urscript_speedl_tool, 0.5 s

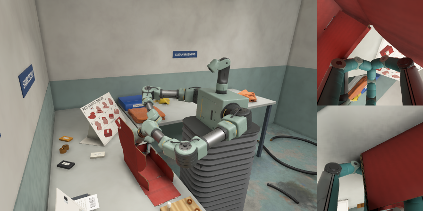R -98 689 1050, -34 92 -20, -43 -34 -84, 6, tips 0 -10 130, 14 7 132, -7 1 129. L -177 602 1052, -59 63 50, -81 -41 -43, 0, tips 0 10 132, 4 -3 131, -9 -2 132. Base. Camera 701, 0 33 94, 100 -2 0

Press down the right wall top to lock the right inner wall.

speedl(in_tool([-0.028, -0.034, -0.008, 0.02, -0.03, 0.08]), a=5) # right
rq_move(255) # right
set_thumb([0.000, -0.006, 0.005]) # right
set_index([0.009, 0.020, 0.030]) # right
set_middle([-0.008, -0.021, -0.006]) # right
speedl(in_tool([-0.072, 0.007, -0.045, 0.04, -0.03, 0.04]), a=5) # left
rq_move(232) # left
set_thumb([0.000, 0.013, 0.002]) # left
set_index([0.014, -0.009, 0.004]) # left
set_middle([-0.013, -0.007, 0.004]) # left
set_base([0.000, 0.000, 0.000])
